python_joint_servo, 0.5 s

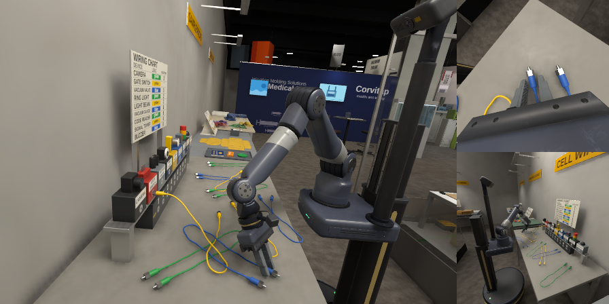R joints -37 57 76 33 61 -128, 383 376 16, -40 29 -87, 57 82 1, 23. Torso joints 530. Base. Camera 530 899 474, -2 -97 -26, -100 0 9
arm.servo_j([-0.643, 0.993, 1.322, 0.574, 1.071, -2.233])
arm.gripper.move(0.023)
torso.move(0.530)
base.move(0.000, 0.000, 0.000)

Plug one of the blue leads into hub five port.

arm.servo_j([-0.641, 1.001, 1.317, 0.571, 1.067, -2.235])
arm.gripper.move(0.000)
